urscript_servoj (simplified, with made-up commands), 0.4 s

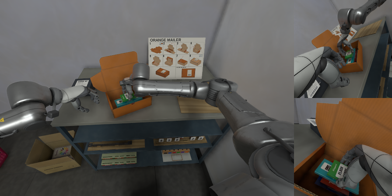R joints 57 45 -62 108 40 -69 72, 690 -91 912, -2 17 -99, 99 12 0, 51, tips 13 15 134, 25 82 136, 7 83 135, -11 83 131. L joints 56 63 -61 128 53 -42 31, 592 93 983, 15 -21 -97, -56 79 -26, 40, tips 14 -23 134, 25 -79 135, 6 -79 136, -12 -79 131. Torso joints 706. Base. Head -19 44. Camera 135 -26 1408, 68 -24 -69, -32 -95 0
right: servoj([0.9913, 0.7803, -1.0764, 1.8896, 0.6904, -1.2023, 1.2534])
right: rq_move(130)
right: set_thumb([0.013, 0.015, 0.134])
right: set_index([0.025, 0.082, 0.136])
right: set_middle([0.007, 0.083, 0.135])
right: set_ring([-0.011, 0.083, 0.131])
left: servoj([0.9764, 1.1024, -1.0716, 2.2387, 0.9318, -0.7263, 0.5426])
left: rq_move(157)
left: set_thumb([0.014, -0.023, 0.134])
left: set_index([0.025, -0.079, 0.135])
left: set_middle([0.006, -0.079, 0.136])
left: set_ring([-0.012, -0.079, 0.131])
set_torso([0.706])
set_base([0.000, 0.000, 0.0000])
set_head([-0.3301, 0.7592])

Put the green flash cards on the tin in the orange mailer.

right: servoj([0.9649, 0.7683, -1.0842, 1.8714, 0.6590, -1.1763, 1.2522])
right: rq_move(167)
right: set_thumb([0.010, 0.034, 0.131])
right: set_index([0.025, 0.071, 0.134])
right: set_middle([0.007, 0.078, 0.134])
right: set_ring([-0.011, 0.081, 0.131])
left: servoj([0.9771, 1.1020, -1.0720, 2.2371, 0.9334, -0.7255, 0.5413])
left: set_thumb([0.014, -0.024, 0.134])
left: set_index([0.025, -0.078, 0.136])
left: set_middle([0.006, -0.080, 0.136])
set_head([-0.3281, 0.7589])
